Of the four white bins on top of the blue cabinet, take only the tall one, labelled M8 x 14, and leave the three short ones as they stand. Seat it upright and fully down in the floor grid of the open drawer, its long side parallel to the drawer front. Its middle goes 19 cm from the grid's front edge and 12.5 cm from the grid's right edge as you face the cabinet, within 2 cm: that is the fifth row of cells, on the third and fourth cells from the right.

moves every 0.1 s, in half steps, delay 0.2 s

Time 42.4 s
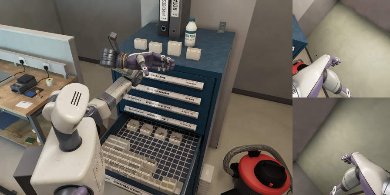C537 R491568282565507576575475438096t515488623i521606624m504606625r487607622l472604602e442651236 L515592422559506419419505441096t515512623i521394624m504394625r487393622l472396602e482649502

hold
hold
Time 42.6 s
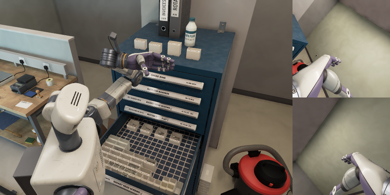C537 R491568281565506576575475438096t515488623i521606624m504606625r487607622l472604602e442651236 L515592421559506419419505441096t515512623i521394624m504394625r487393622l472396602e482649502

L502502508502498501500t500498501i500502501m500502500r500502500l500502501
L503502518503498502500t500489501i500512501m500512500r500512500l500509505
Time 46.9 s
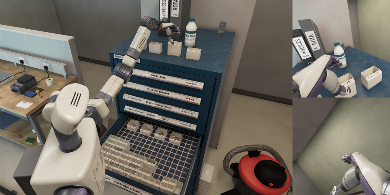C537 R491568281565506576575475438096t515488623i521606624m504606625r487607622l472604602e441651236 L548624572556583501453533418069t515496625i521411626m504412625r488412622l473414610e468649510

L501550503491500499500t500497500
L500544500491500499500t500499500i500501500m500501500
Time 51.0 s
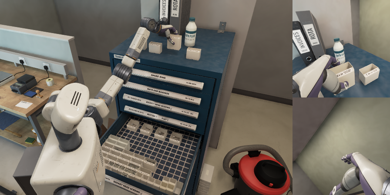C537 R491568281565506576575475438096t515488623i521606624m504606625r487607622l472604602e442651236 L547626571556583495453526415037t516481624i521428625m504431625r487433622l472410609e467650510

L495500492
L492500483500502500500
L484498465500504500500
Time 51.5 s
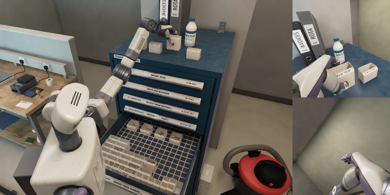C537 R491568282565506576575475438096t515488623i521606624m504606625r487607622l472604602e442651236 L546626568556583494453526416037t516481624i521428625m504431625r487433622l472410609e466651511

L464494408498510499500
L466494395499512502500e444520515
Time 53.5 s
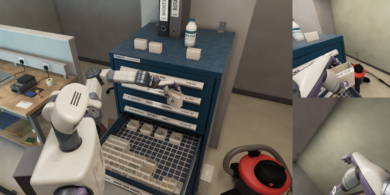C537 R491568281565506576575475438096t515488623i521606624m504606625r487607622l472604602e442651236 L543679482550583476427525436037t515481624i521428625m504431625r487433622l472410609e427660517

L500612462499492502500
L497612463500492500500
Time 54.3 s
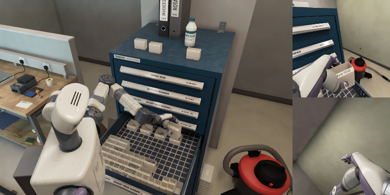C537 R491568282565506576575475438096t515488623i521606624m504606625r487607622l472604602e441651236 L540725467553583482437524427037t515481624i521428625m504431625r487433622l472410609e443675517

L478614463500486500500
L480614467500486500500t499481496
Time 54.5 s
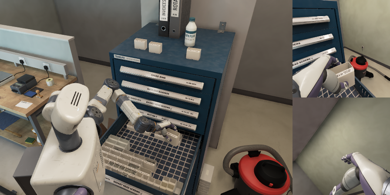C537 R491568281565507576575475438096t515488623i521606624m504606625r487607622l472604602e441651236 L539734464553583484439524424037t515481624i521428625m504431625r487433622l472410609e445679516

L483614474499486502500e530578467
L488616481499488502500e526572464
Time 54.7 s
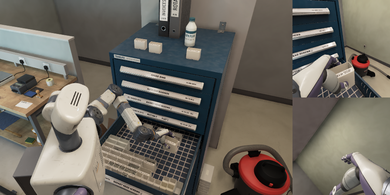C537 R491568281565507576575475438096t515488623i521606624m504606625r487607622l472604602e441651236 L536745461554583486443524421037t515481624i521428625m504431625r487433622l472410609e449687513

L493614489500490500500e520566463
L495608492500492500500e515560464
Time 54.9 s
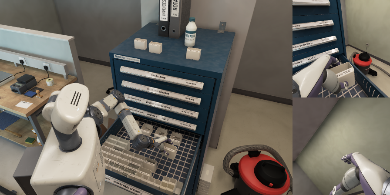C537 R491568281565507576575475438096t515488623i521606624m504606625r487607622l472604602e441651236 L535760458554583489448523418037t515481624i521428625m504431625r487433622l472410609e453699508

L498598496500492500500e511554467
L498588499e509546470
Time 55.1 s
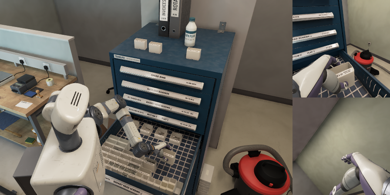C537 R491568281565507576575475438096t515488623i521606624m504606625r487607622l472604602e441651236 L534769457555583490450524417037t515481624i521428625m504431625r487433622l472410609e454702506

L500576500502496501500e507538474
L500562500e505530477
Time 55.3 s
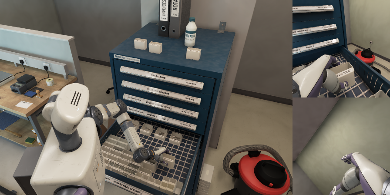C537 R491568281565506576575475438096t515488623i521606624m504606625r487607622l472604602e441652236 L534781457555583492452524416037t515481624i521428625m504431625r487433622l472410609e456710501

L500552500e503524480
L499542502e502518485
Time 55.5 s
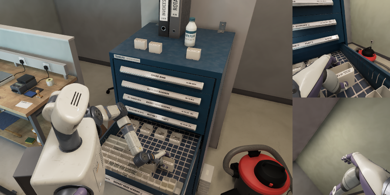C537 R491568281565506576575475438096t515488623i521606624m504606625r487607622l472604602e441651236 L534786457555583493453524415037t515481624i521428625m504431625r487433622l472410609e456712500

L500530500
L500518500
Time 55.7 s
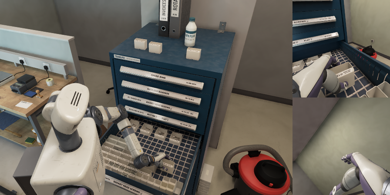C537 R491568281565506576575475438096t515488623i521606624m504606625r487607622l472604602e441651236 L534791457555583493453524415037t515481624i521428625m504431625r487433622l472410609e456715498

hold
L500502500
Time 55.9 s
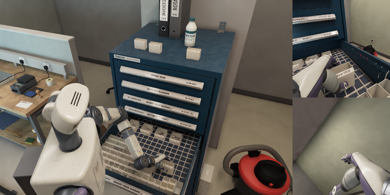C537 R491568281565506576575475438096t515488623i521606624m504606625r487607622l472604602e441651236 L534794457555583493453524415037t515481624i521428625m504431625r487433622l472410609e457716497

hold
hold
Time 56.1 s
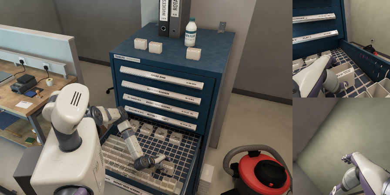C537 R491568281565506576575475438096t515488623i521606624m504606625r487607622l472604602e441651236 L534795457555583493453524415037t515481624i521428625m504431625r487433622l472410609e457717496

hold
L499504502
L500510500498500499500
L500518500
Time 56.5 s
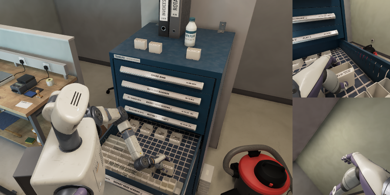C537 R491568281565506576575475438096t515488623i521606624m504606625r487607622l472604602e441651236 L534795457555583493453524415037t515481624i521428625m504431625r487433622l472410609e457717496

L503522499
L502526501499498502500
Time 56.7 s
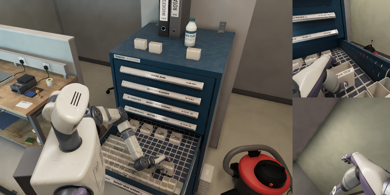C537 R491568281565506576575475438096t515488623i521606624m504606625r487607622l472604602e441651236 L534796457555583492453524415037t515481624i521428625m504431625r487433622l472410609e457717496

L501526498
L500522500
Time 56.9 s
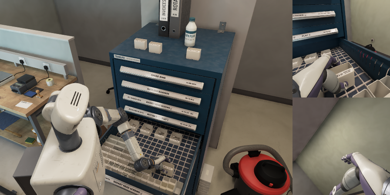C537 R491568281565506576575475438096t515488623i521606624m504606625r487607622l472604602e441651236 L534799457555583492453524415037t515481624i521428625m504431625r487433622l472410609e457718495

L500518500
L500514500
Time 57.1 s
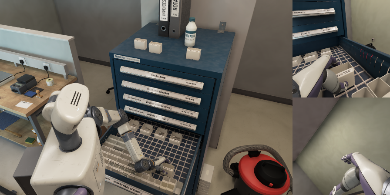C537 R491568281565506576575475438096t515488623i521606624m504606625r487607622l472604602e441651236 L534802457555583492453523415037t515481624i521428625m504431625r487433622l472410609e457720493

L500510500
L500506500
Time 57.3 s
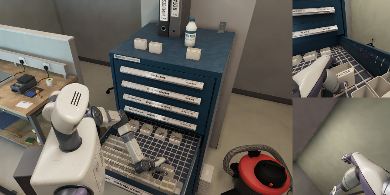C537 R491568281565506576575475438096t515488623i521606624m504606625r487607622l472604602e441651236 L534803457555583492453523415037t515481624i521428625m504431625r487433622l472410609e457721493

L500504500
Lt501481496r501504498
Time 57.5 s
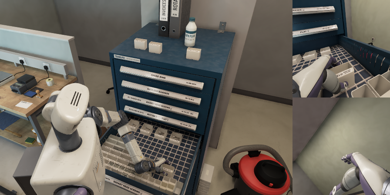C537 R491568281565506576575475438096t515488623i521606624m504606625r487607622l472604602e441651236 L534804457555583492453523415037t515481624i521428625m504431625r487433622l472410609e457722492

hold
hold
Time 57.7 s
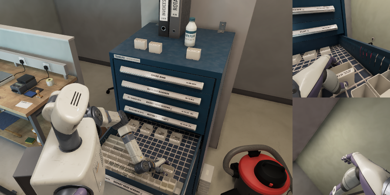C537 R491568281565506576575475438096t515488623i521606624m504606625r487607622l472604602e441651236 L534804457555583492453523415037t515481624i520429625m504431625r487433622l472410609e457722492

hold
Lt499481496r500502499
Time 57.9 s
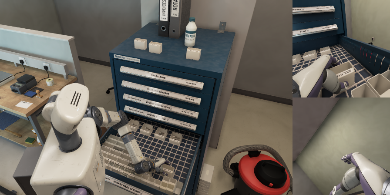C537 R491568281565506576575475438096t515488623i521606624m504606625r487607622l472604602e441651236 L534804457555583492453523415036t516481624i520429625m504431625r488433621l472410609e457722492

hold
hold
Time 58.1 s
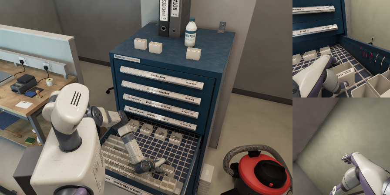C537 R491568281565506576575475438096t515488623i521606624m504606625r487607622l472604602e441651236 L534804457555583492453523415036t516481624i520429625m504431625r488433621l472410609e457722492

hold
hold
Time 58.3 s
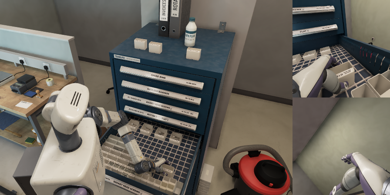C537 R491568281565506576575475438096t515488623i521606624m504606625r487607622l472604602e441651236 L534804457555583492453523415036t516481624i520429625m504431625r488433621l472410609e457722492

hold
hold
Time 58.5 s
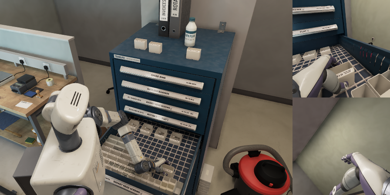C537 R491568281565506576575475438096t515488623i521606624m504606625r487607622l472604602e441651236 L534804457555583492453523415036t516481624i520429625m504431625r488433621l472410609e457722492

hold
hold
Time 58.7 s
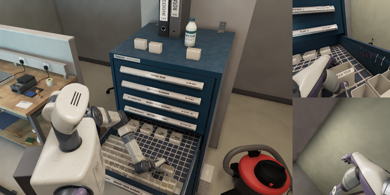C537 R491568281565506576575475438096t515488623i521606624m504606625r487607622l472604602e441651236 L534804457555583492453523415036t516481624i520429625m504431625r488433621l472410609e457722492

hold
hold
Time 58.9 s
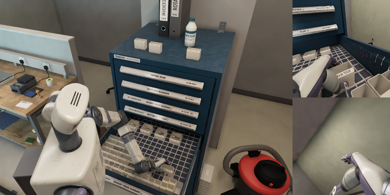C537 R491568281565506576575475438096t515488623i521606624m504606625r487607622l472604602e441651236 L534804457555583492453523415036t516481624i520429625m504431625r488433621l472410609e457722492

hold
hold
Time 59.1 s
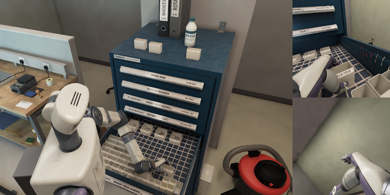C537 R491568281565506576575475438096t515488623i521606624m504606625r487607622l472604602e441651236 L534804457555583492453523415036t516481624i520429625m504431625r488433621l472410609e457722492

hold
hold
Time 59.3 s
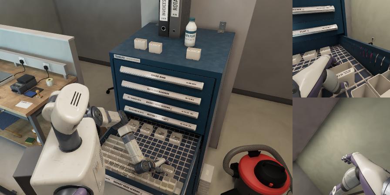C537 R491568281565506576575475438096t515488623i521606624m504606625r487607622l472604602e441651236 L534804457555583492453523415036t516481624i520429625m504431625r488433621l472410609e457722492

hold
hold
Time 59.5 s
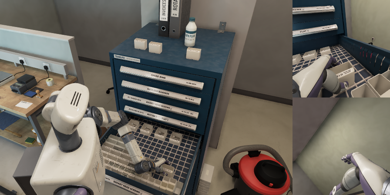C537 R491568281565506576575475438096t515488623i521606624m504606625r487607622l472604602e441651236 L534804457555583492453523415036t516481624i520429625m504431625r488433621l472410609e457722492

hold
hold
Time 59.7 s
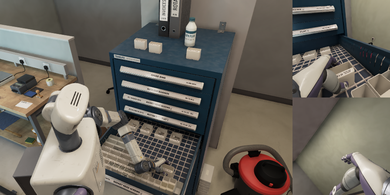C537 R491568281565506576575475438096t515488623i521606624m504606625r487607622l472604602e441651236 L534804457555583492453523415036t516481624i520429625m504431625r488433621l472410609e457722492

Lt498481496m501504499r500502500
hold
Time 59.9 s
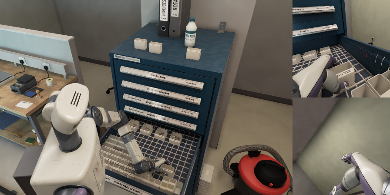C537 R491568281565506576575475438096t515488623i521606624m504606625r487607622l472604602e441651236 L534804457555583492453523415036t516481624i520429625m504431625r488433621l472410609e457722492

hold
hold
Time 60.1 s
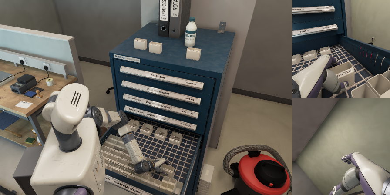C537 R491568281565506576575475438096t515488623i521606624m504606625r487607622l472604602e441651236 L534804457555583492453523415036t516481624i520429625m504431625r488433621l472410609e457722492

hold
hold
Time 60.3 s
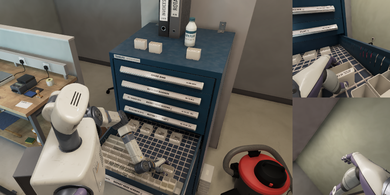C537 R491568281565506576575475438096t515488623i521606624m504606625r487607622l472604602e441651236 L534804457555583492453523414036t516481624i520429625m505431625r488433621l472410609e457722492

hold
hold
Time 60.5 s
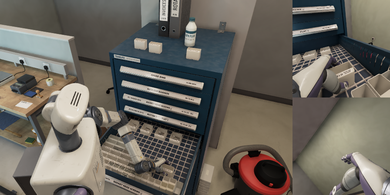C537 R491568281565506576575475438096t515488623i521606624m504606625r487607622l472604602e441651236 L534804457555583492453523414036t516481624i520429625m505431625r488433621l472410609e457722492

hold
hold
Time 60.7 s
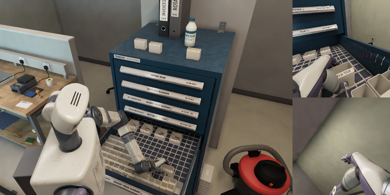C537 R491568281565506576575475438096t515488623i521606624m504606625r487607622l472604602e441651236 L534804457555583492453523414036t516481624i520429625m505431625r488433621l472410609e457722492

hold
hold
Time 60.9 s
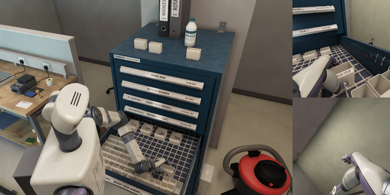C537 R491568281565506576575475438096t515488623i521606624m504606625r487607622l472604602e441651236 L534804457555583492453523414036t516481624i520429625m505431625r488433621l472410609e457722492

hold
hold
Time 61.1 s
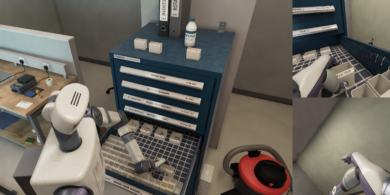C537 R491568281565506576575475438096t515488623i521606624m504606625r487607622l472604602e441651236 L534804457555583492453523414036t516481624i520429625m505431625r488433621l472410609e457722492

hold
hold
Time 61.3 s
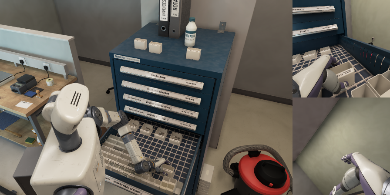C537 R491568281565506576575475438096t515488623i521606624m504606625r487607622l472604602e441651236 L534804457555583492453523414036t516481624i520429625m505431625r488433621l472410609e457722492

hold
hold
